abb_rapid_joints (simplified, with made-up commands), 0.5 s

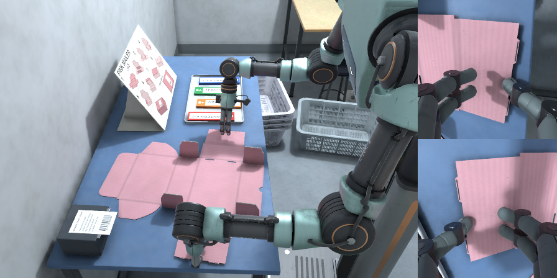R joints 4 15 84 34 -89 -91, 441 -256 32, 1 34 -94, 1 94 34, 30, tips 0 -27 147, 12 20 147, -12 21 147. L joints 5 15 83 35 -89 -93, 443 263 31, 0 -34 -94, 0 94 -34, 31, tips 0 27 147, 12 -21 147, -12 -21 147. Torso joints 827. Base. Camera 312 783 877, 14 -75 -65, -99 -17 -2
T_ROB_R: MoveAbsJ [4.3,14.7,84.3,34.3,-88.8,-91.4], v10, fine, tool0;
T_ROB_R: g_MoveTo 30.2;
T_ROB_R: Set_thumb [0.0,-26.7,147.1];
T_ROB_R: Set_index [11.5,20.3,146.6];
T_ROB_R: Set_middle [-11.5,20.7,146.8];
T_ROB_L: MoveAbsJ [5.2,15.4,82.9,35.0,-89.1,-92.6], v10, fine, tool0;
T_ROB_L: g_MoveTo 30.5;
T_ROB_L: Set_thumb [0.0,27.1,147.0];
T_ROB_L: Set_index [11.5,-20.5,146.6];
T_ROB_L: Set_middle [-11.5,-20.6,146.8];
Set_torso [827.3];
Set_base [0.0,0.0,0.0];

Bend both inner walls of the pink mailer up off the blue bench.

T_ROB_R: MoveAbsJ [4.2,17.7,88.0,44.7,-92.0,-89.0], v100, fine, tool0;
T_ROB_R: g_MoveTo 14.6;
T_ROB_R: Set_thumb [0.0,-13.9,143.2];
T_ROB_R: Set_index [11.5,20.4,146.5];
T_ROB_R: Set_middle [-11.5,20.8,146.8];
T_ROB_L: MoveAbsJ [5.1,18.6,86.7,45.4,-92.5,-90.1], v100, fine, tool0;
T_ROB_L: g_MoveTo 14.9;
T_ROB_L: Set_thumb [0.0,14.1,144.0];
T_ROB_L: Set_index [11.5,-20.6,146.6];
T_ROB_L: Set_middle [-11.5,-20.7,146.7];
Set_base [0.0,-0.1,0.0];
